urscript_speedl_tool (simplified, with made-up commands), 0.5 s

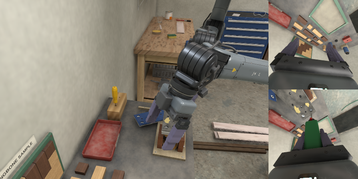R 188 411 562, -23 93 -29, 79 0 -61, 46. L 69 372 365, -35 93 -12, 34 0 -94, 94. Base. Camera 1564, 0 55 84, 100 0 0

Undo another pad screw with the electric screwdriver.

right: speedl(in_tool([-0.018, -0.014, -0.028, 0.00, 0.00, 0.00]), a=5)
right: rq_move(156)
left: speedl(in_tool([0.000, 0.000, 0.000, 0.00, 0.00, 0.00]), a=5)
left: rq_move(0)
set_base([0.000, 0.000, 0.000])
